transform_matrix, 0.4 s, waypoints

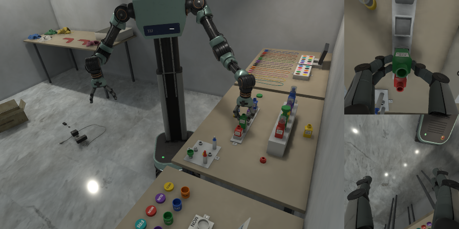R 410 -386 222, 0 0 -100, -21 98 0, 126, tips 0 -75 146, 12 74 147, -12 74 147. L 529 452 96, 0 1 -100, 50 86 0, 32, tips 0 25 145, 12 -24 146, -12 -24 146. Base. Camera 1658 141 897, -83 -7 -55, -3 100 -9
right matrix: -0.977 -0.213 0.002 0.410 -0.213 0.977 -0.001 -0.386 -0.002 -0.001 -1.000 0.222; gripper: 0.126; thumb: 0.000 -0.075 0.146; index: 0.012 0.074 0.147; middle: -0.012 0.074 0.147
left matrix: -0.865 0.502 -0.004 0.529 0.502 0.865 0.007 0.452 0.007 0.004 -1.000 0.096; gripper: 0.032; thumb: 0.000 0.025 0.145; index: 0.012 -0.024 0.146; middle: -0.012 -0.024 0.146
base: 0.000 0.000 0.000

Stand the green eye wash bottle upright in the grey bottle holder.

right matrix: -0.977 -0.214 0.002 0.410 -0.214 0.977 -0.002 -0.386 -0.002 -0.002 -1.000 0.222
left matrix: -0.865 0.502 -0.003 0.530 0.502 0.865 0.007 0.451 0.006 0.005 -1.000 0.081; gripper: 0.018; thumb: 0.000 0.006 0.138; index: 0.012 -0.008 0.141; middle: -0.012 -0.008 0.141
